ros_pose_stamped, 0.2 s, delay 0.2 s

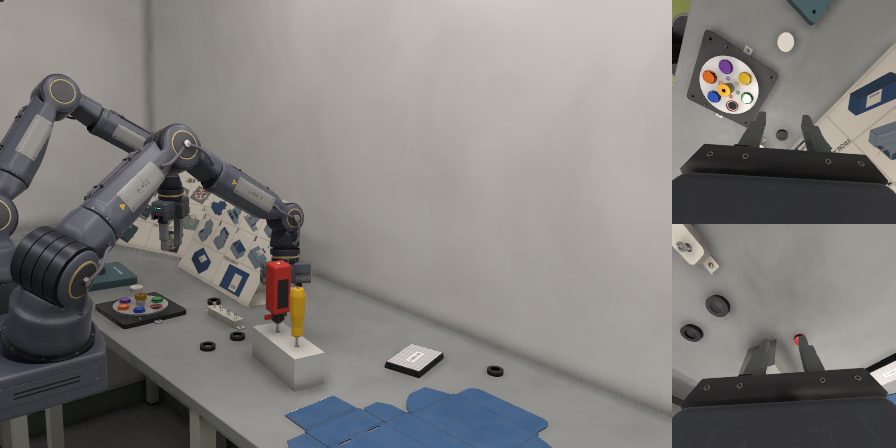R 584 -179 73, -8 -15 -98, 88 -47 0, 41. L 531 251 152, 0 0 -100, 89 46 0, 51. Base. Camera -340 -1339 651, 66 71 -24, 74 -67 4
right_pose: {position: {x: 0.5843, y: -0.1787, z: 0.0726}, orientation: {x: 0.854, y: 0.512, z: -0.076, w: 0.044}}
right_gripper: {position: 0.0408}
left_pose: {position: {x: 0.5308, y: 0.2506, z: 0.1520}, orientation: {x: 0.522, y: 0.853, z: 0.001, w: 0.001}}
left_gripper: {position: 0.0509}
base: {forward: 0.0000, left: 0.0000, turn_left: 0.000}

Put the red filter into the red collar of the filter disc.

right_pose: {position: {x: 0.5908, y: -0.2206, z: 0.0672}, orientation: {x: 0.917, y: 0.387, z: -0.092, w: 0.038}}
left_pose: {position: {x: 0.5308, y: 0.2507, z: 0.1520}, orientation: {x: 0.522, y: 0.853, z: 0.001, w: 0.000}}
base: {forward: 0.0001, left: 0.0001, turn_left: 0.000}
